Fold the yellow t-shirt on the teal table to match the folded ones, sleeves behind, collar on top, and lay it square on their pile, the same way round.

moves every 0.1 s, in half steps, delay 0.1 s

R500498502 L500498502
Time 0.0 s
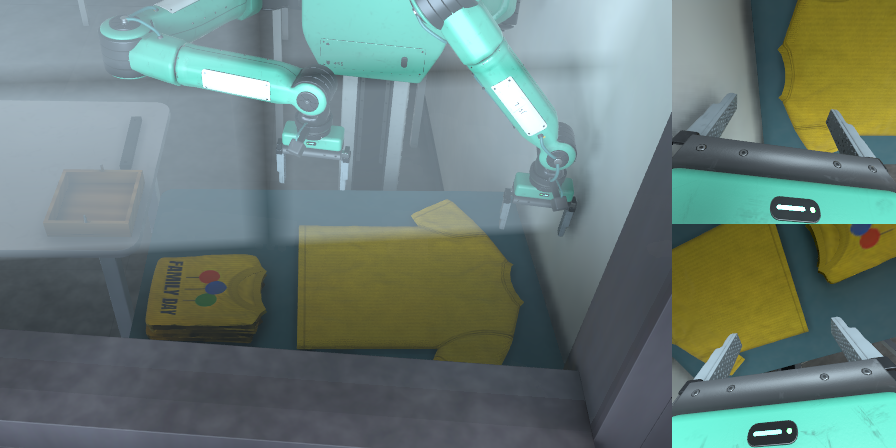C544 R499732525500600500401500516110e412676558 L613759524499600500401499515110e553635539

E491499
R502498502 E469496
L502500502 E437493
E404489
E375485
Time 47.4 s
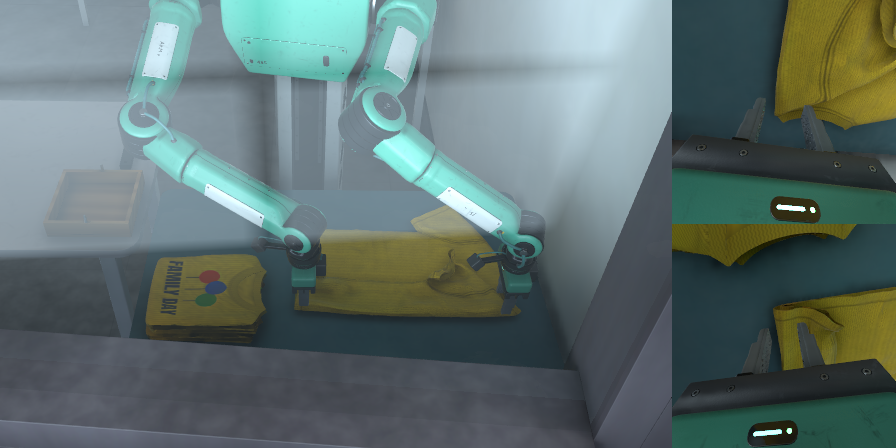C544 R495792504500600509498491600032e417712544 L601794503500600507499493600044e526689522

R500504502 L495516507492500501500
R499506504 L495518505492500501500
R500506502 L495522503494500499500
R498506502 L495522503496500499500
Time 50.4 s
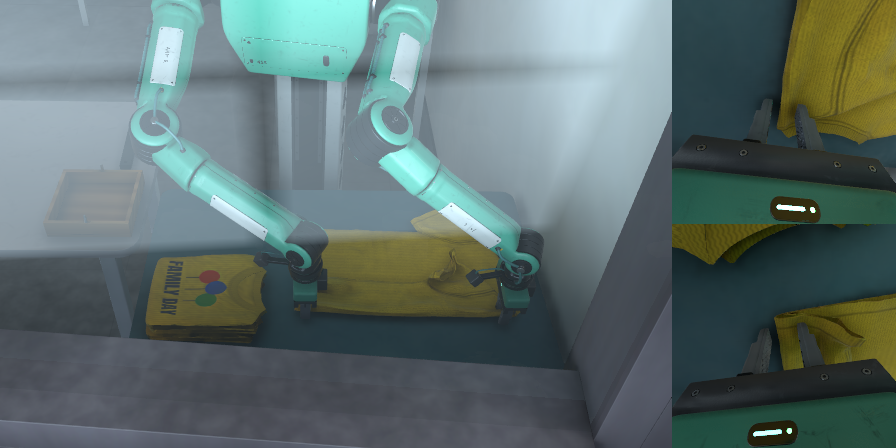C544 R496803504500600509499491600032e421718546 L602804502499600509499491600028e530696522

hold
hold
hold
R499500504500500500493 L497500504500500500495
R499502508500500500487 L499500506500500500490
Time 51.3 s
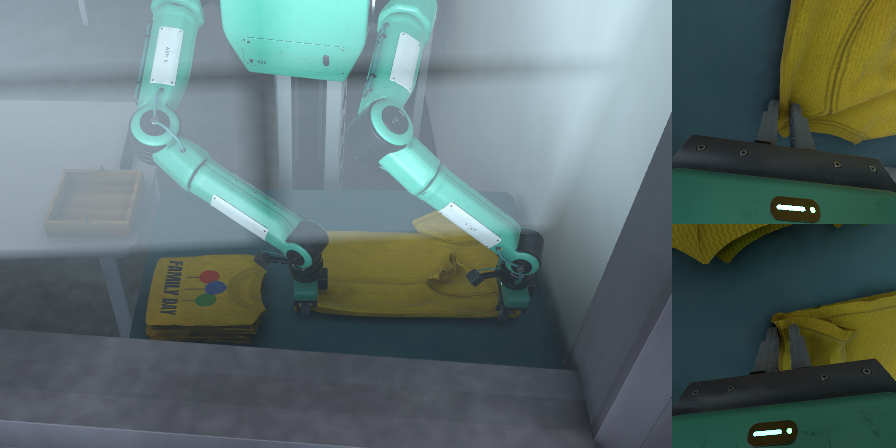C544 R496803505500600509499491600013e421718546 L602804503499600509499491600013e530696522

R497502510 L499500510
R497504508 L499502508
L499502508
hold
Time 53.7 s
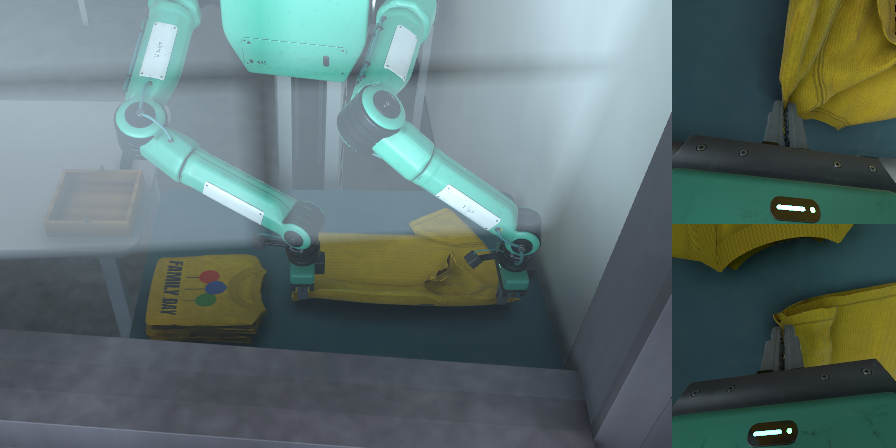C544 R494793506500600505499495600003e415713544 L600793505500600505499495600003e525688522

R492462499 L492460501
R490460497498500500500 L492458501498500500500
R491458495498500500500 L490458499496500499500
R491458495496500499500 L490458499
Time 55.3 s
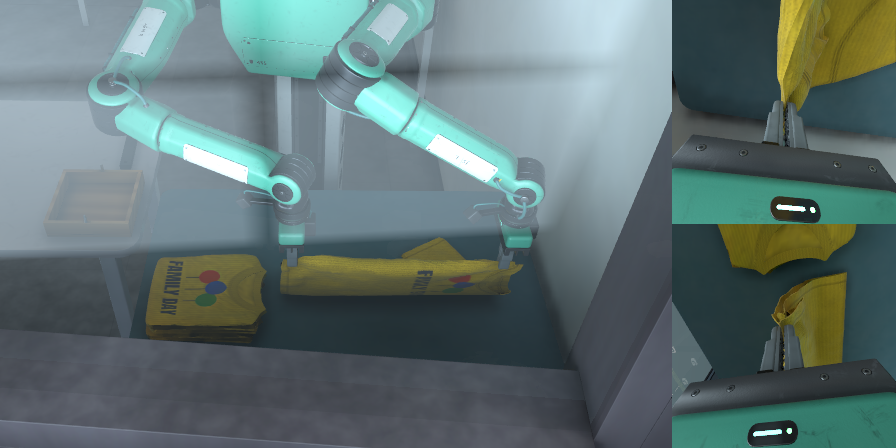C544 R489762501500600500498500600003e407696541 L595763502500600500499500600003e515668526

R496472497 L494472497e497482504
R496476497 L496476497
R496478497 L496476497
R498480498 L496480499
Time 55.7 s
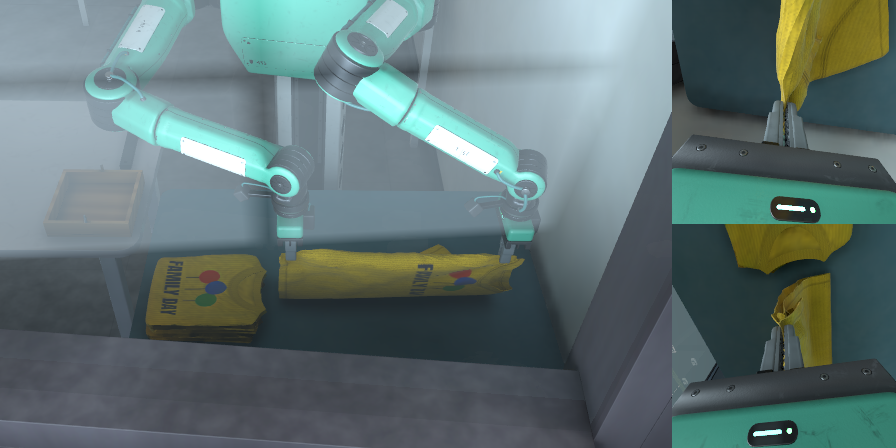C544 R489757500500600500498500600003e406693541 L595758501500600500499500600003e514664527

R498482498 L496482499
L498488500
R500494502
hold
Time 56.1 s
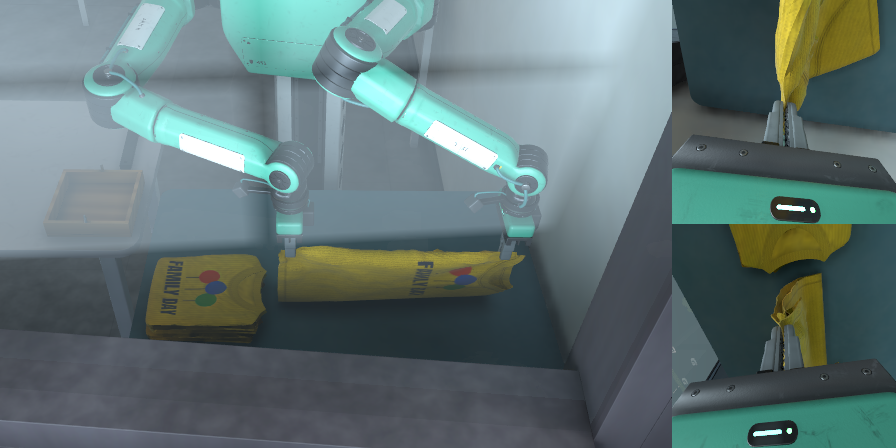C544 R489754499500600500498500600003e406691541 L594755501500600500499500600003e513662527

hold
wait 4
R497500506498500500500 L499498510498500500500
R497504508 L500500516
R499506510498500500500 L499500522496498499500
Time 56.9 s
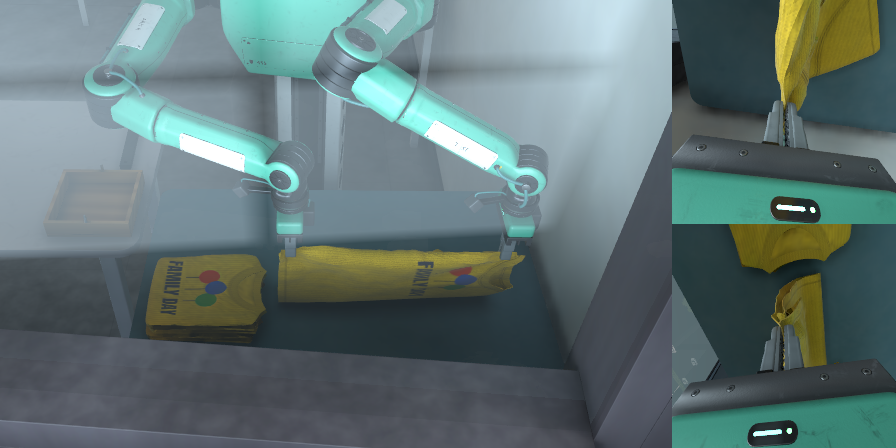C544 R489754499500600500498500600003e406691541 L594755501500600500499500600003e513662527

R499506510496500499500 L499500522
R498506512 L498502524496500499500
R498508512496500499500 L498504526
R498510512496500499500 L498504528496500499500
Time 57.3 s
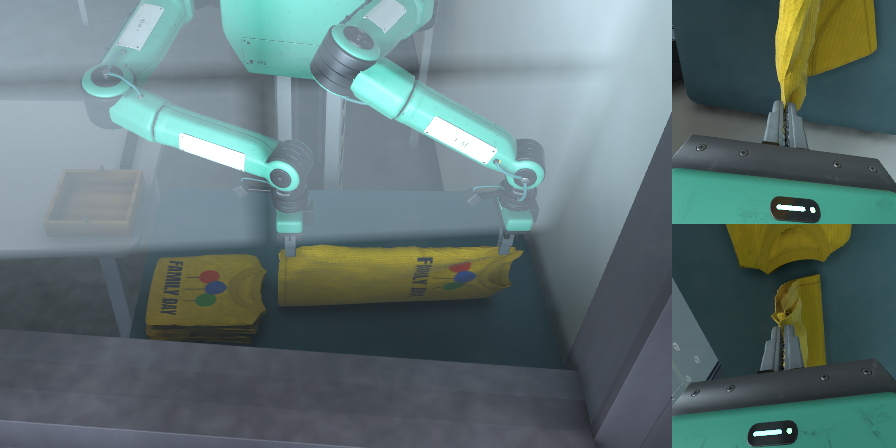C544 R489756501500600498498502600003e404692541 L594756505500600498499502600003e513662528

R496510514496500499500 L498504526
R498510516496500499500 L498506528496500499500
R497512518494500499500 L498508528496500499500
R499514520494498499500 L498510528494498499500
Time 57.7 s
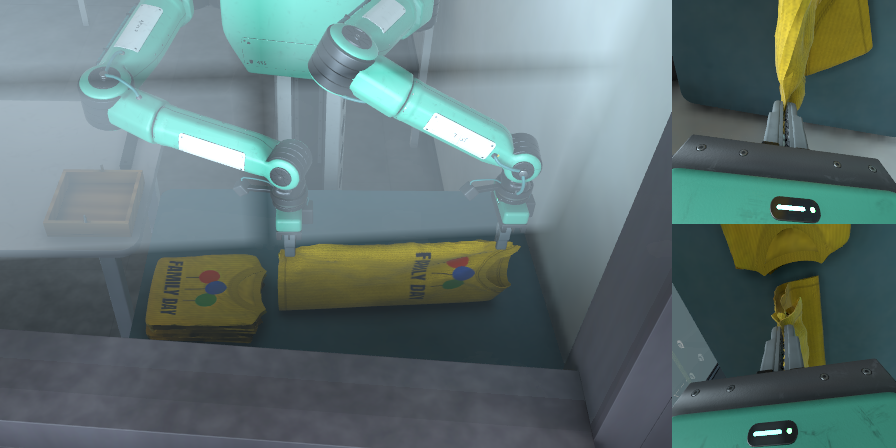C544 R488758503500600495499505600003e403693542 L594757510500600496499504600003e512662528

R499516520492498501500 L498512528492498501500
R499518522492498501500 L498514528492498501500
R498518524492498499500 L498518528492498499500
R498518524492496499500 L498520528492496499500
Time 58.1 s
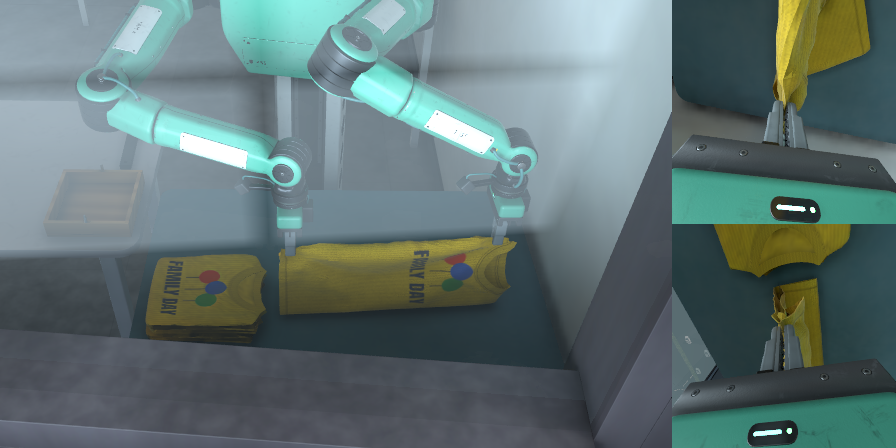C544 R488762507500599490497510599003e401695542 L594760515500600491498509600003e512662528

R498520526492496499500 L498522526492496499500
R498522528490498501500 L498524526492498501500e511512494
R498522528490498501500 L500526528492498501500
R500522528490498499500 L500528528492496499500
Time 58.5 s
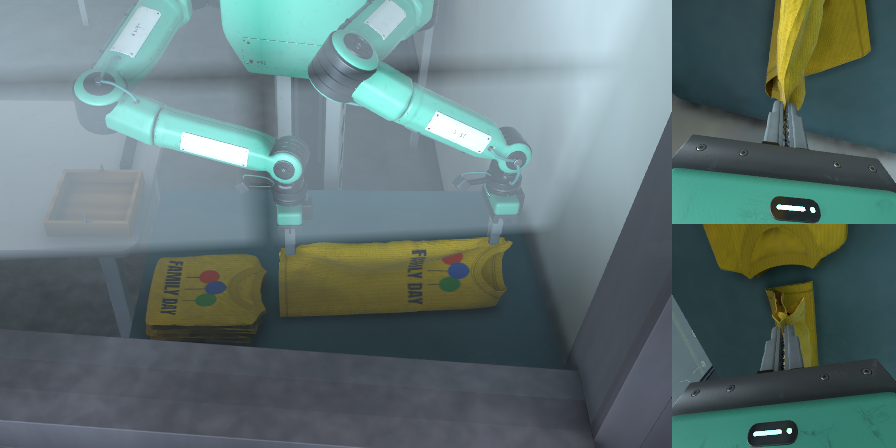C544 R488767512501599484495516599003e399697543 L593765521501599485496515599003e512665527

R500524528492498499500 L498528528492496499500
R498522528492498499500 L496526526490498499500
R498520528490496501500 L498526528490498501500
R498522528490496501500 L500526526490498501500
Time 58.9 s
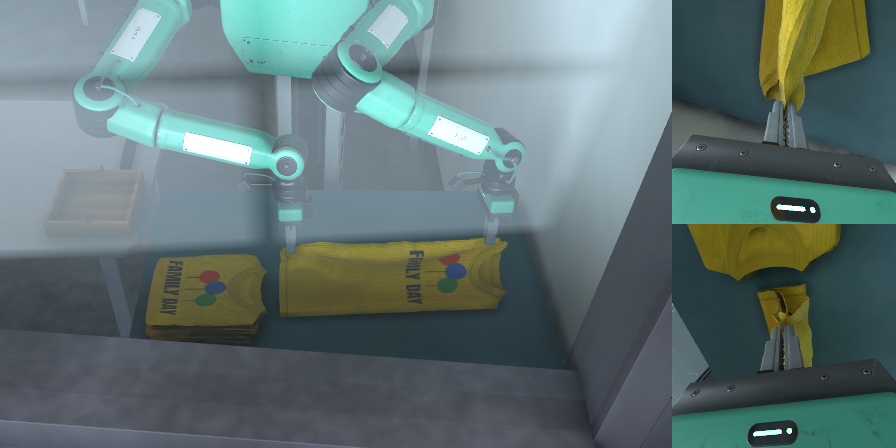C544 R488772517502598478494522597003e398700544 L593771526502598479494521598003e514670526

R498520526490498499500 L498524526492498501500
R498520526490498499500 L498522526492498499500
R498518526490500499500 L498520526492498501500
R498518524490500499500 L498520526492500501500
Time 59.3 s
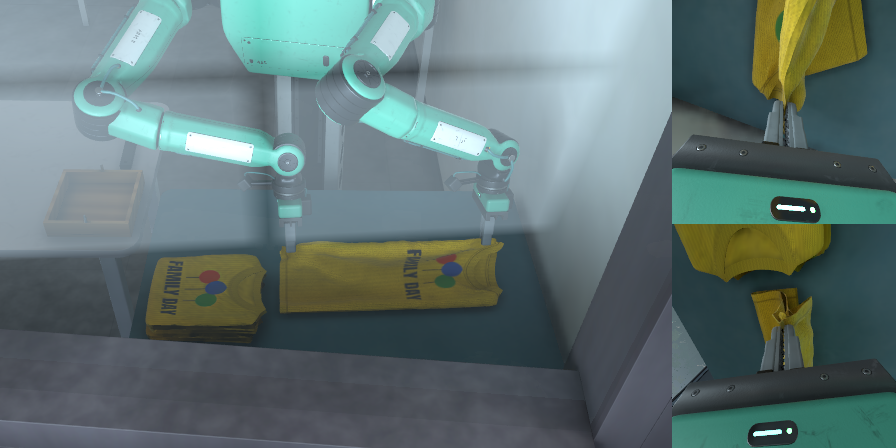C544 R488777523502596471492529595003e396703546 L593777531502596473492527596003e515676525

R498518524490500501500 L498520526492500501500
R499518522490500501500 L498518524492500501500e511524496
R499518522490500499500 L496518524492500501500e517524496
R499516522490500499500 L496518524491500503500
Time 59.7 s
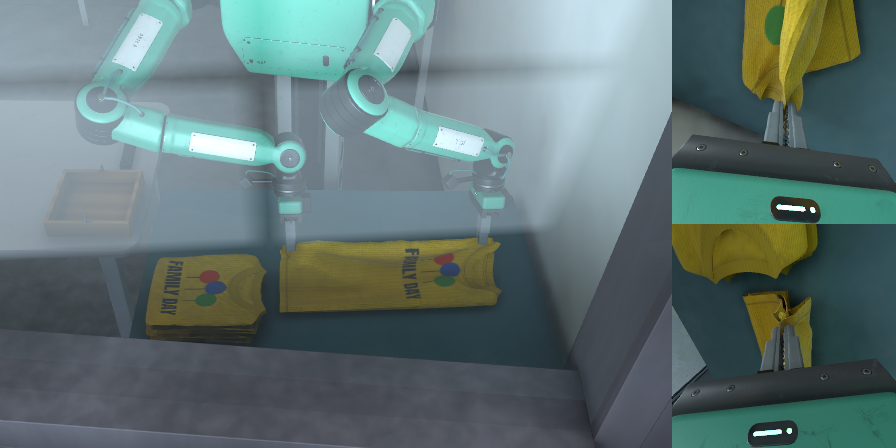C544 R488781527503593464492536593003e397707547 L593781536501595468492532594003e518682524

R499516522490500499500 L498518524492500501500
R499514520490500499500 L499516522492500501500
R499514520490500499500 L499516520494500501500
R499514518490500501500 L499514520494500501500
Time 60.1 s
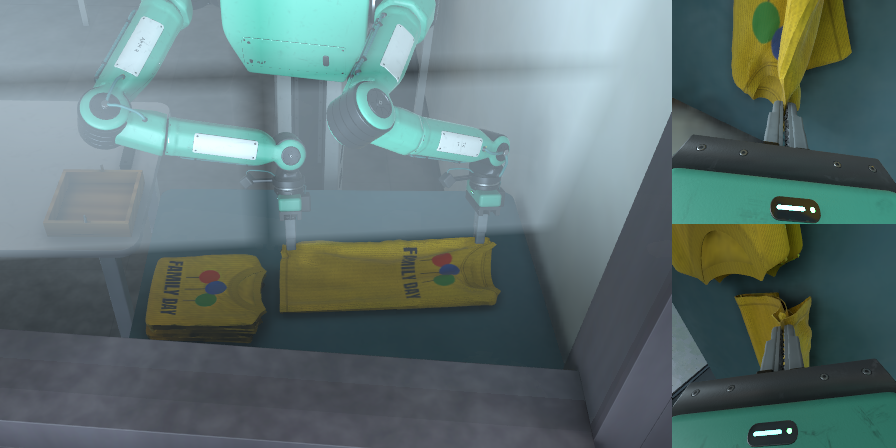C544 R487784531504591458492542590003e397710548 L592785540501593463492537592003e521688524

R499514518492500501500 L497512518494500501500
R499512518492500499500 L499512518492498501500
R499510518492500499500 L499512518
R498510516492500499500 L499512518494500501500
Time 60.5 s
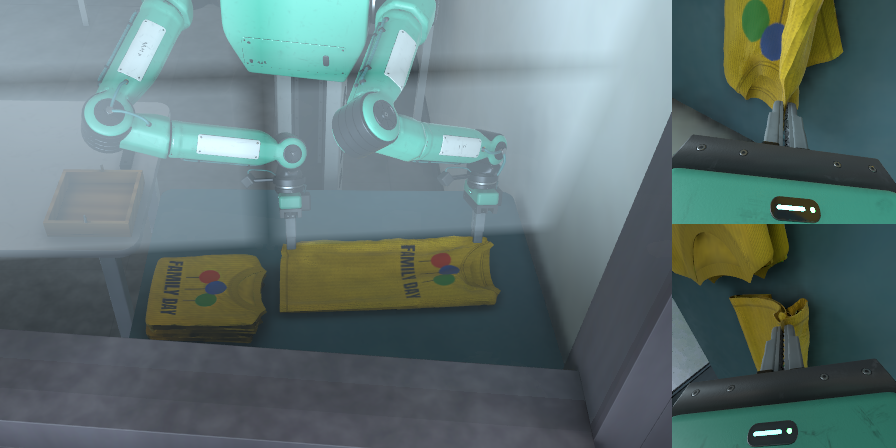C544 R487788535504588453493547588003e397714549 L592788544500591459491541591003e524694524

R498510514494500499500 L498510516494500501500
R498510514494500499500 L498510514494500501500
R500508514494500499500 L498508514
R500506512494500499500 L498508512496500501500
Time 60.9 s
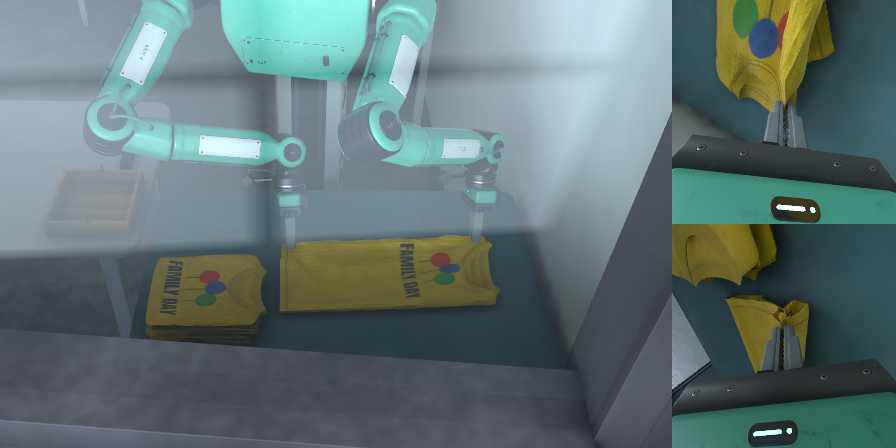C544 R487790537504586449493551585003e398717550 L592791547500589455490545589003e526699524

R499506510494500499500 L498506512496500501500
hold
L499500504498500500500
L500498502
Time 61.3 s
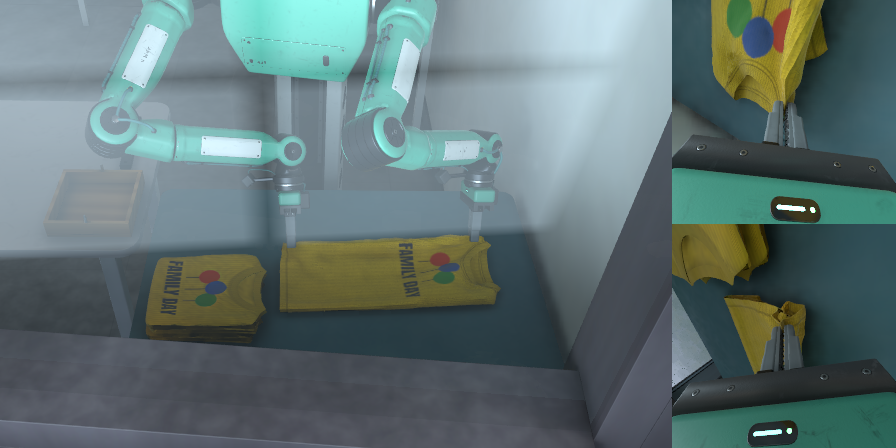C544 R487791539505584446493554584003e398719551 L592792549499588453490546588003e528702524

hold
hold
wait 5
R499502506498500500500e505496497 L499502504
R499506510496500499500e506502499 L499506508498500500500
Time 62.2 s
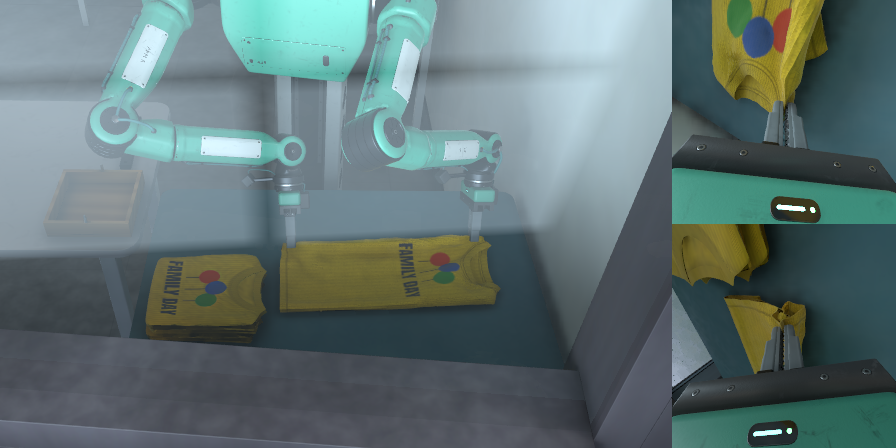C544 R487791539505584446493554584003e398719551 L592792549499588453490547588003e528702524

R500510514496500499500 L500508512
R498512516496500501500 L500510514498500502500
R498514516494500501500 L498512516498500502500
R500514516492500499500 L498512516496500501500
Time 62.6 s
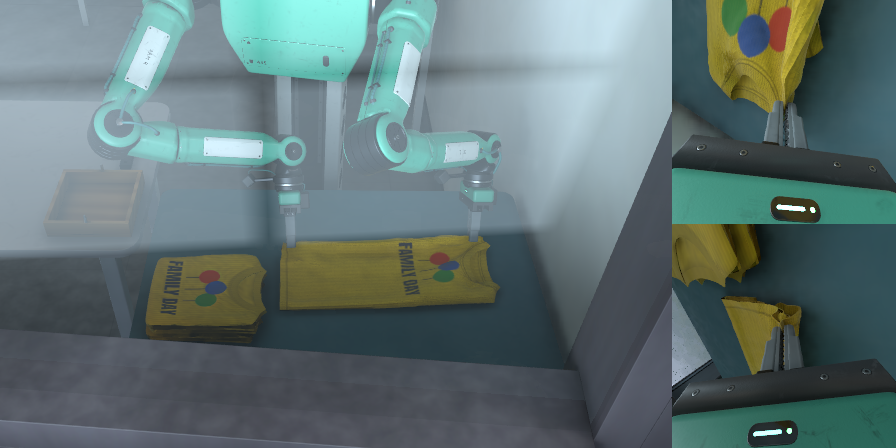C544 R487794542505582443493557582003e399720551 L592795551498588452490548587003e529705524

R500512516e515496494 L500512516
R498512516494500499500e527476480 L500512514
R498510514e532468476 L498510512498500500500
R498510512496500499510e527472480 L499508510498500502510
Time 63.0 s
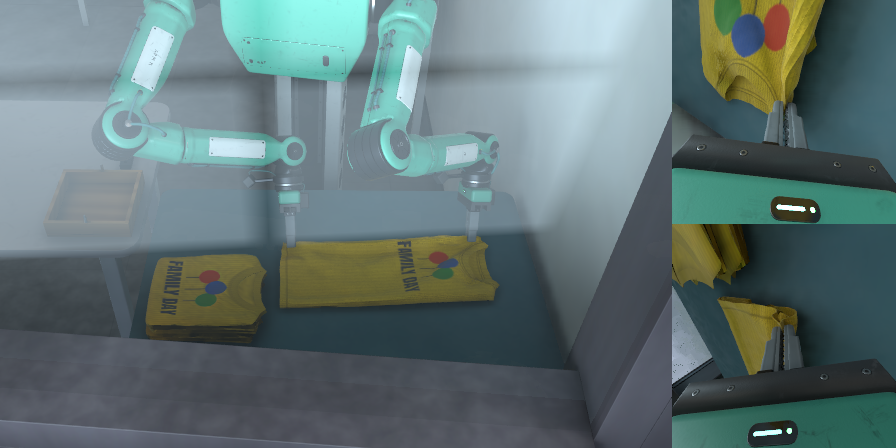C544 R487797544505579440493561579003e402720550 L592798553498587451490549587003e531709525

R499506506498500500507e520480487 L499504508498500502506
R499504504500500500507 L499502504498500500510
L498500502
R498500502
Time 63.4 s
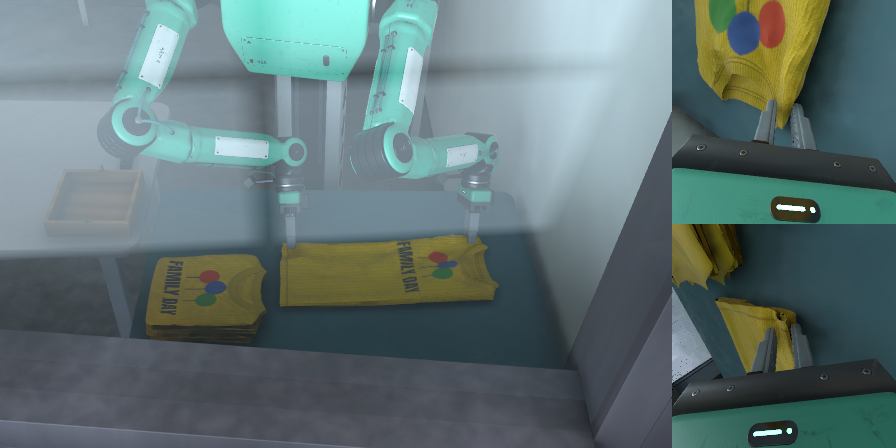C544 R487798545505579439493561579018e407716547 L592799554498586450490550586017e532711526

hold
hold
hold
R499490510502500500500 L501490510506500501500
R499482520506500501503 L501480518512500502503
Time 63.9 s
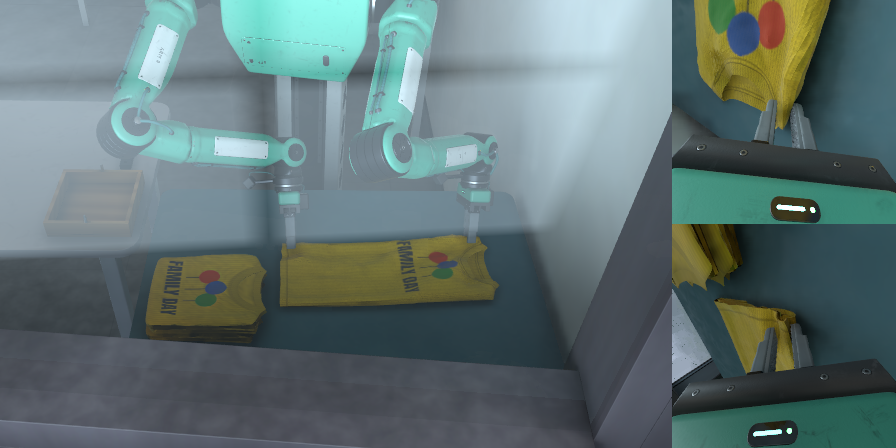C544 R487799545505579439493561579018e407716547 L592799554498586450490550586017e532711526

R498476524508500501500 L501474522514500500500
R498474524508500501500 L499472520516500500503
R499472518510498501500 L500470516518498501500
R500470514512496504506 L497468510518496503503
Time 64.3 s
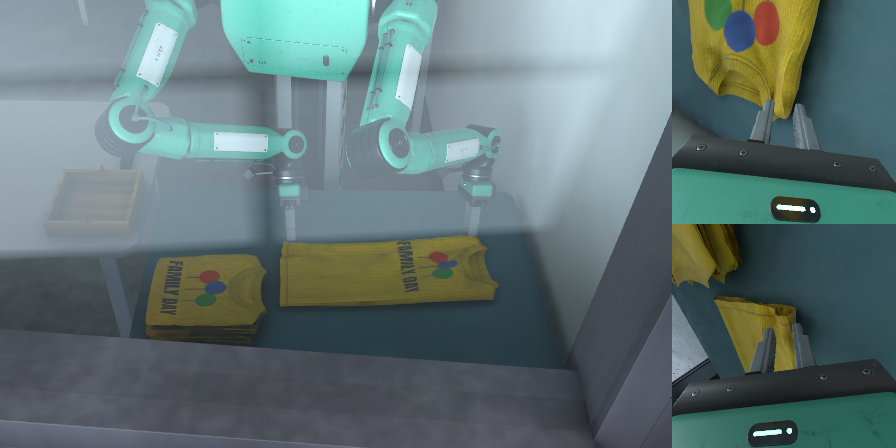C544 R487794549505582443493557582021e406714547 L592795558497591458489541590023e530708525

R501468508513492506500 L496466501518492501500e477442491
R501468506515488506504 L493466495520488501504
R502466502517488509500 L490464488520486501500
R502466502519486509504 L487462482520486501504
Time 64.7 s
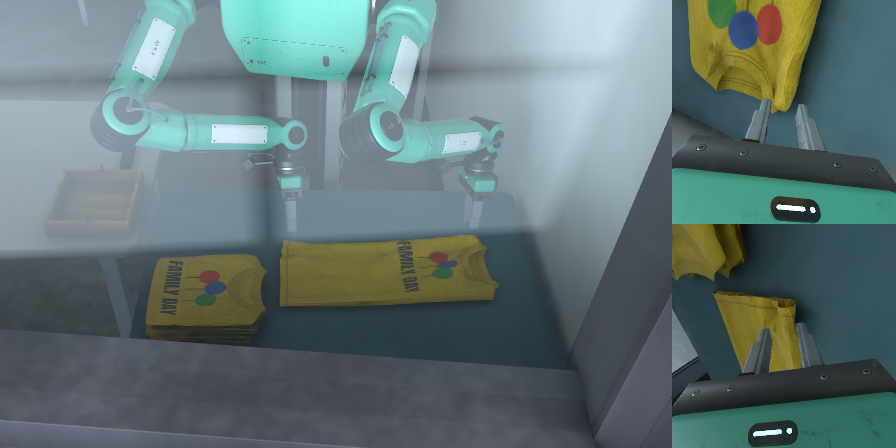C544 R487788551505587451487549586031e405708545 L591788558498596471484529594030e526697523

R504464501519486509500 L483462475522486501500
R504466501519486509504 L482462471522486501503
R506466503519484509500 L482462469522486501500
R506468503519484509504 L482462471522486501504
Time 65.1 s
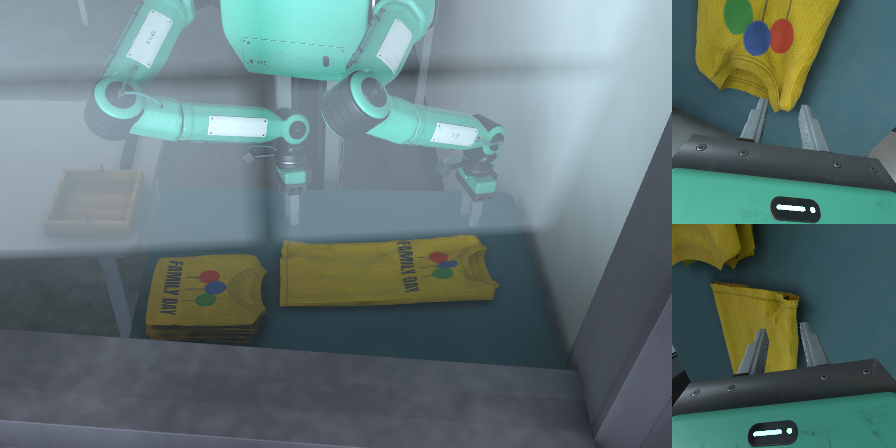C544 R488781551503593464475536590039e404699542 L588781553499599486474514596037e517681524

R506470503517480509500e505452491 L480462471518484501500
R506472503513476508504e505458493 L480462471514484500505
R506474503511472508500e503462494 L480462471508482499500
R505476505509470505504 L480464469502480500504e481446517
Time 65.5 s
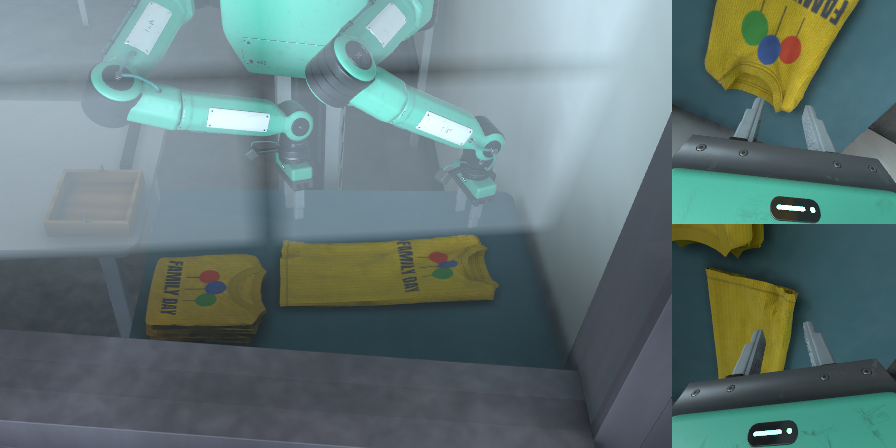C544 R489775551501597476460523589047e405690540 L584773547500600499464501593046e510666528

R505478505509468505500 L478468468498478500500e498434516
R507478505509470505504 L478470470498480500504e504428517
R508480503509472505500 L478470470500482500500e495442519
R508482503508474503503 L478472472500482500503e487460520
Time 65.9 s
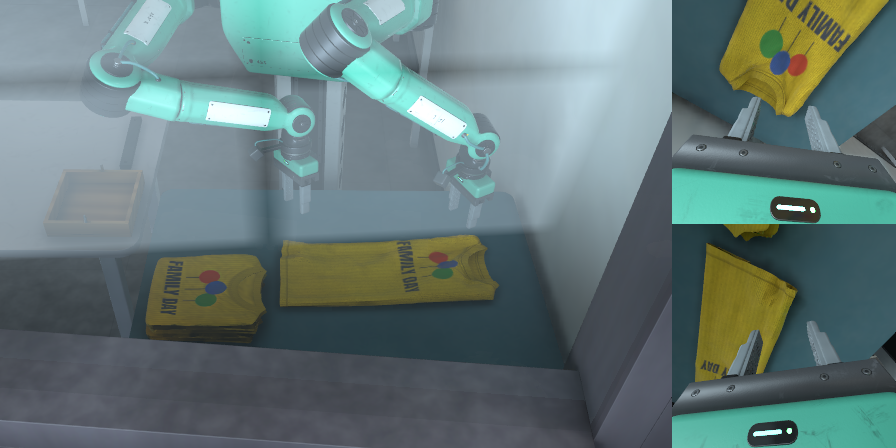C544 R490771552501599483441515579055e406684540 L580766540500600500450500587054e508653532

R505484505508476503500 L478474472500484500500e491458519
R503486505507478505500 L480476475500486500500e504454517
R504488503505480505500 L483478477500488502500e504462513
R506492503506484503500 L487482482500488502500e496480512
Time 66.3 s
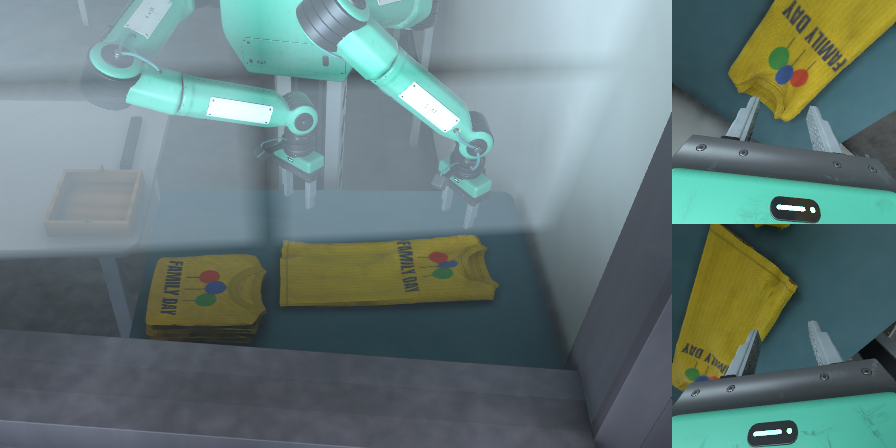C544 R492767552501599489427508568058e408680539 L575761534500600500441500581057e507643536

R503494505504490501500 L491490491e493494507
R499498504502496500503 L496496497500498500503e498500502
hold
hold
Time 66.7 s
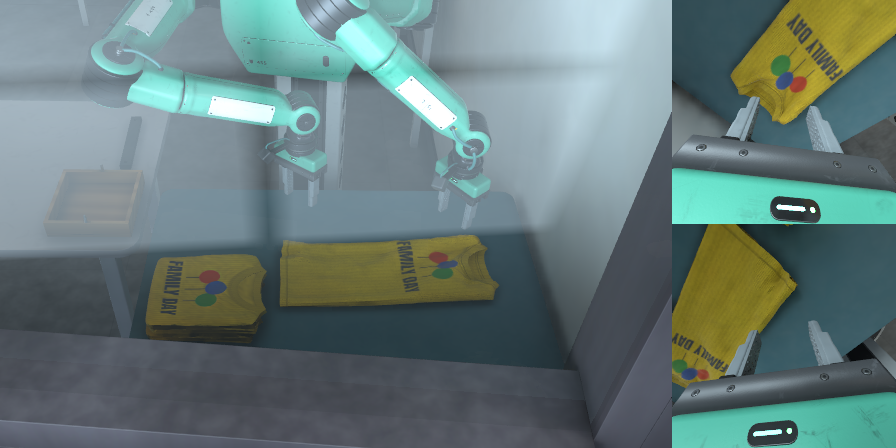C544 R492766553500600492422505562061e408679539 L574759531500600500437499577057e507640537

hold
R500498502
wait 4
L499500504
hold
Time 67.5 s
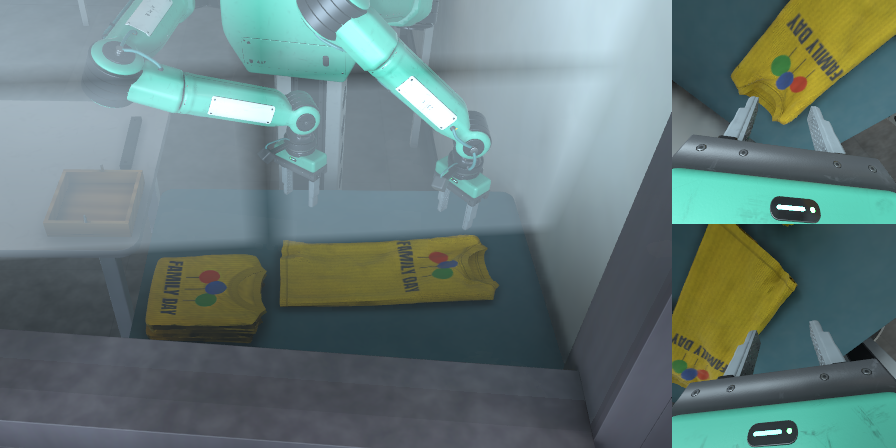C544 R492766553500600492422505563061e408679539 L574759531500600500437499577060e507640537

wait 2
L502500500
L509504497501504496500
L522510491502510488500e499516494
L539518482503520478500e499524490
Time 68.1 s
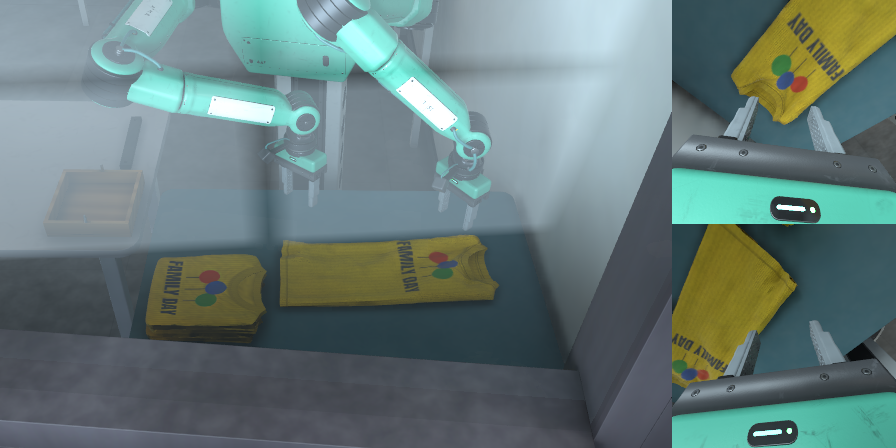C544 R492766553500600492422505563061e408679539 L574760531500600501437500578060e507641537

L555524468504528470500e500532486
L567528455507536465500e503544482
L578530441506542456500e503554480
L584530426507550451500e503562478
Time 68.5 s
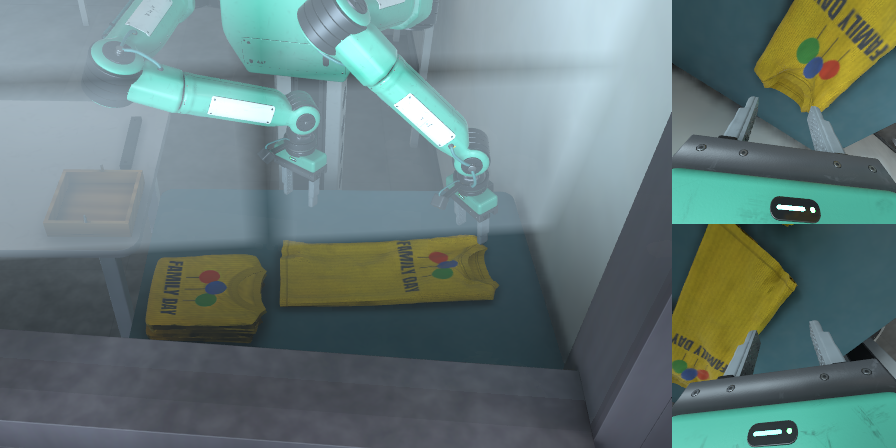C544 R492767553500600492422505563061e408679539 L585765525520598502454507588060e507647534

L584528409506556444500e499572480
L579524392507560442500e503578480
L566518380505562440500e500584484
L550514370503564440500
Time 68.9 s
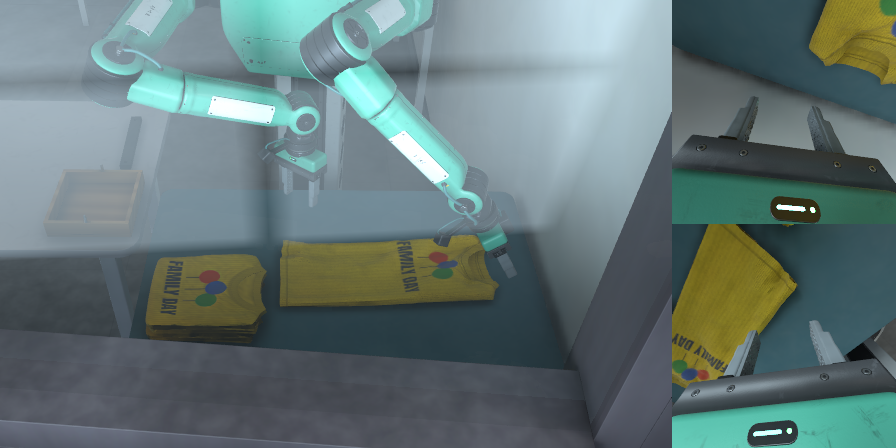C544 R492767553500600492422505563061e408679539 L602771506553584493494512599060e509660530

L528510365499566439500e503584490
L508508364497564439500e507582491
L487506369494560443500e509582495
L471502382494554447500e504578501
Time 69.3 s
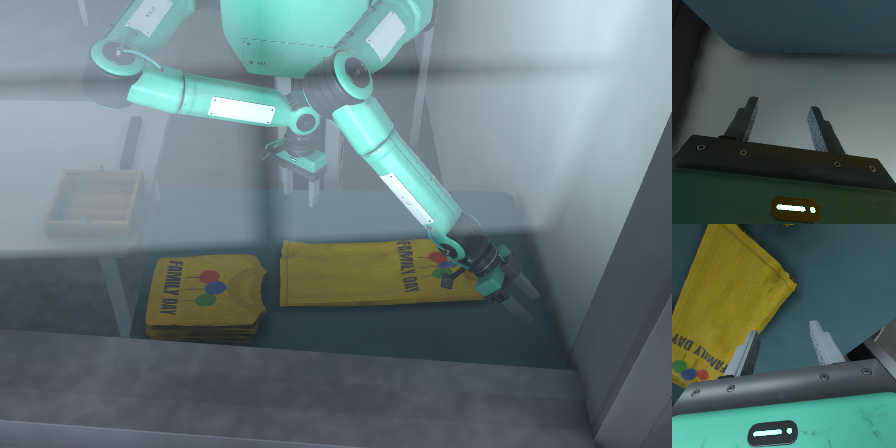C544 R492767553500600492422505563061e408679539 L609774479574557464541503591060e510676527

L456502398491550452500e506572503
L450502416490544460500e508564503
L449500432489538466500e510552503
L455500451490530474500e505544505
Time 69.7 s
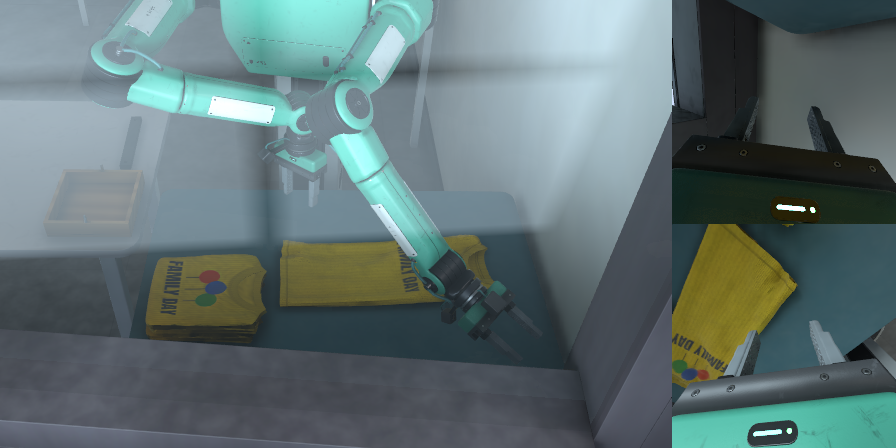C544 R492766553500600492422505563061e408678539 L602775457572529436569488572060e511690528

L465498466493522481500e508534503
L476498482496514487500e504522503
hold
L498500502
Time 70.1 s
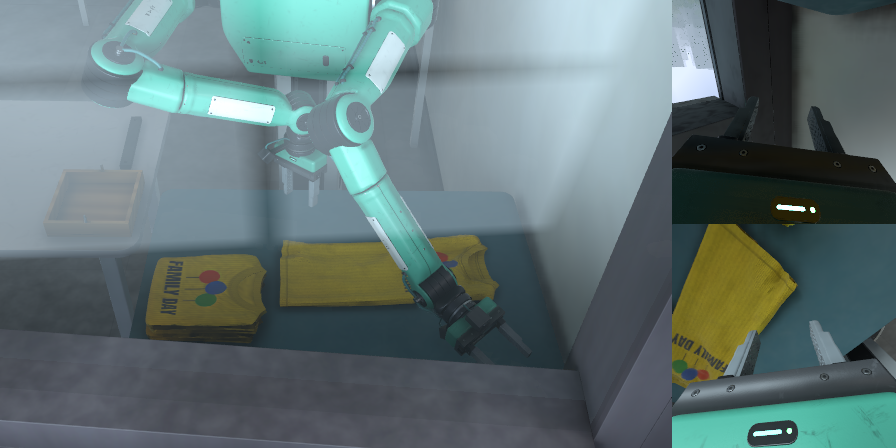C544 R492766553500600492422505563061e408678539 L595775449563515424577480561060e512696528

hold
L500498502
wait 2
L498496500502502498500
L498492498505504495500
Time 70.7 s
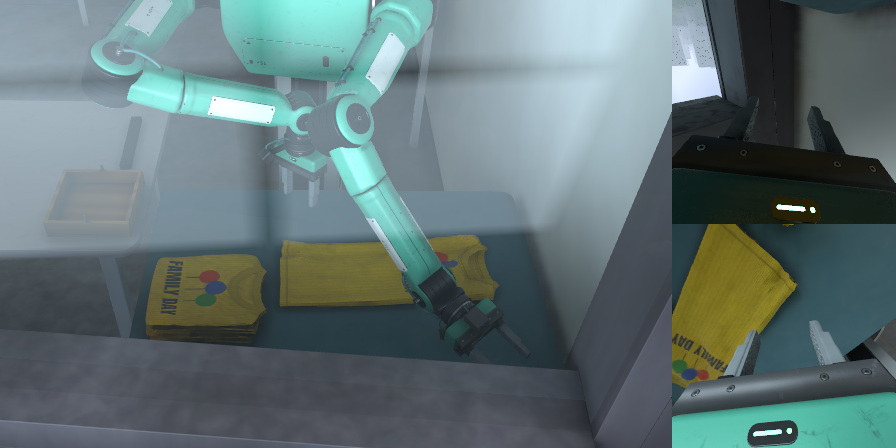C544 R492766553500600492422505563061e408679539 L594776449563515424577480560060e512697528

L497490495506506489500
L497488495508508485500e502500500
L495484493513510482500e502496498
L496480489515512478500e502496498
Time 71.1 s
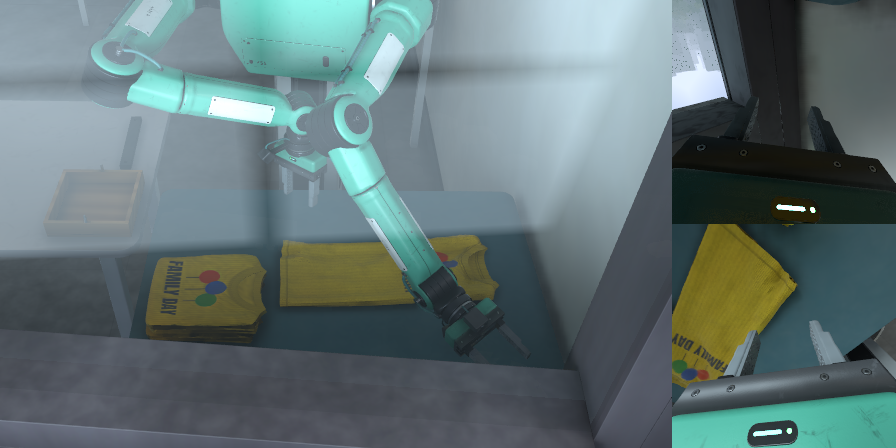C544 R492766553500600492422505563061e408679539 L594775447561514422578472556060e511697529

L494480487518514474500
L492478487519516468500e500500500
L490476486521518465500e500498500
L488474484524518461500e498496500
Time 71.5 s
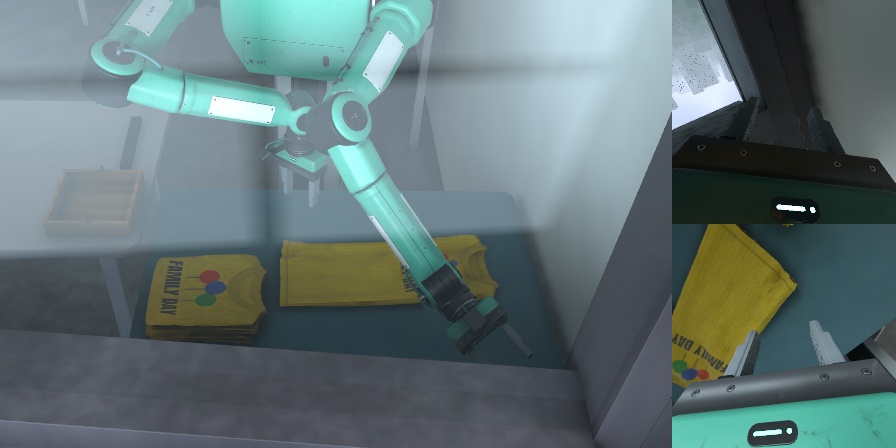C544 R492767553500600492422505563061e408679539 L593771444555514418576452543060e511696529

L487472482525520457500e496498501
L487472482527522452500e496498501
L487468482530524448500e496496501
L486470484531526442500e496496501
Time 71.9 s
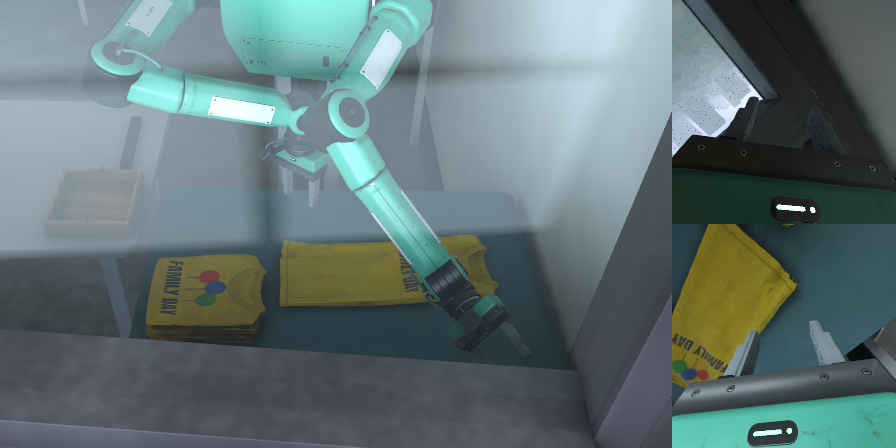C544 R492767553500600492422505563061e408679539 L590766440547513413561424522060e510695529

L486468484531528438500e496498501
L488470484532530434500e498500502
L488470486535530428500e496496501
L492472489536532422500e498504502
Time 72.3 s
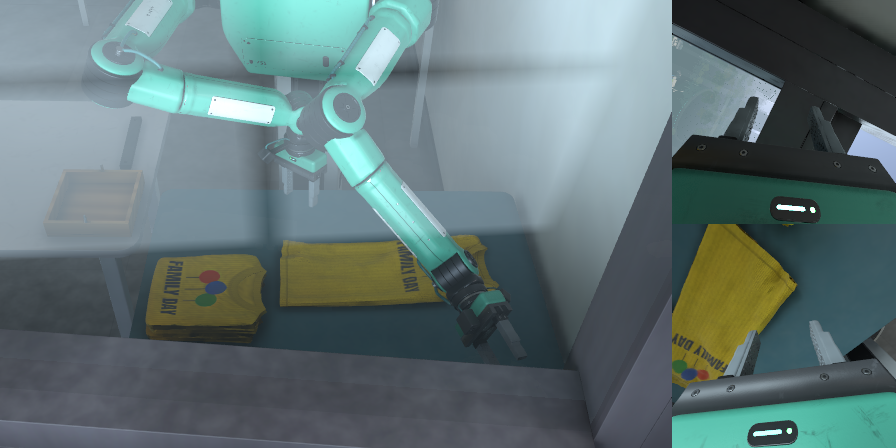C544 R492766553500600492422505563061e408679539 L588760437536516408524403493060e508694530

L495472491537536416500e495504503
L505474497540538409500e500508502
L514480502542540405500e502516502
L525486508545540404500e506528503
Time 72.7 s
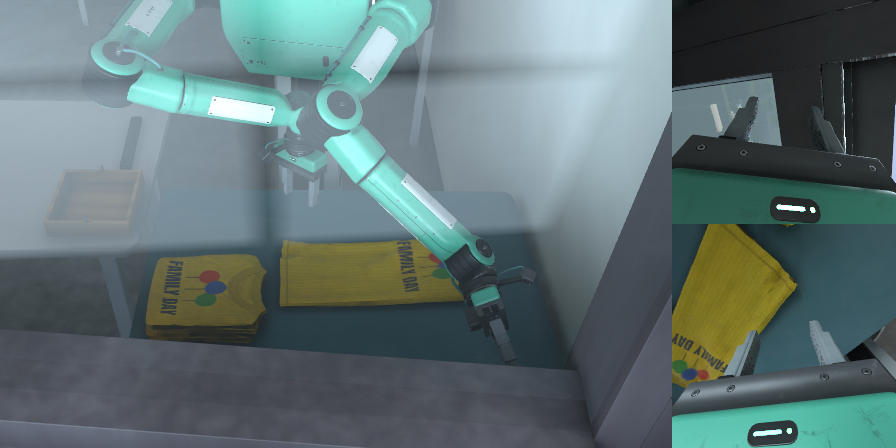C544 R492767553500600492422505563061e408679539 L587755434524524406461414468060e507694530

L538492516545542402500e512540504
L549494522547544400500e516548504
L559498527551542402500e521558505
L564498532552538409500e525564508
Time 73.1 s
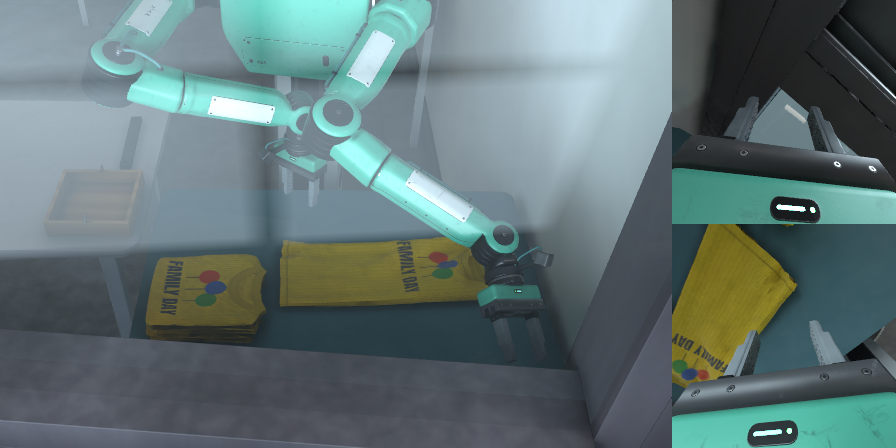C544 R492766553500600492422505563061e408678539 L594753437518540410408474470060e509701531

L563498536553536417500e528570512
L563496540554532423500e532574515
L559498541553530429500e534576519
L555494540552526433500e537580524
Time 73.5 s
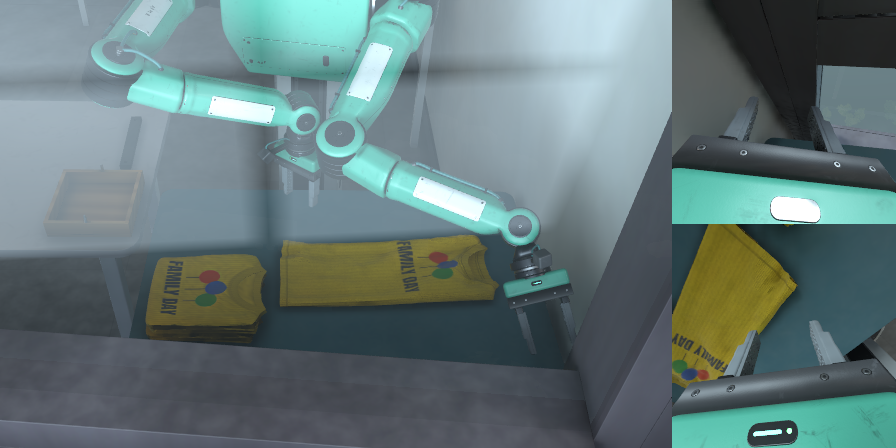C544 R492767553500600492422505563061e408679539 L608753443526560424408540499060e514715533

L547490539552522437500e540582530
L539482536549516441500e541580534
L528472530543512444500e545576535
L519458521539508445500e547570535
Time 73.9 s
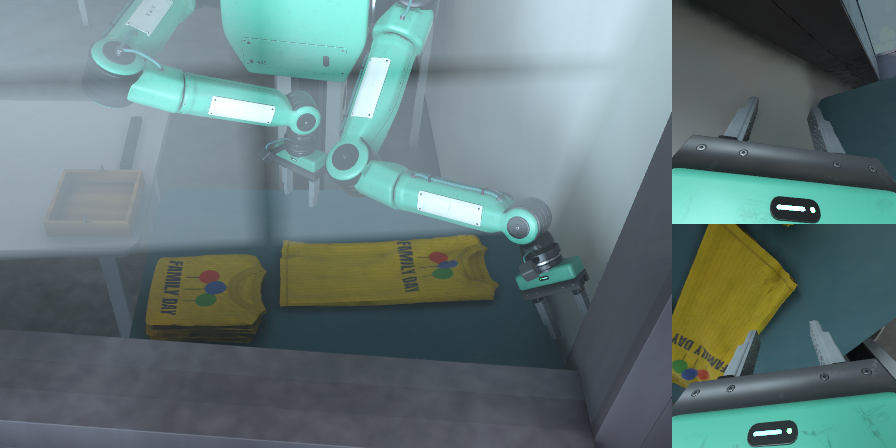C544 R492766553500600492422505563061e408678539 L618751451545569443437570534060e522732539

L504446511532506448500e552562534
L492438501524502449500e554554532
L476436496515500452500e554550532
L462438494511500451500e556546533
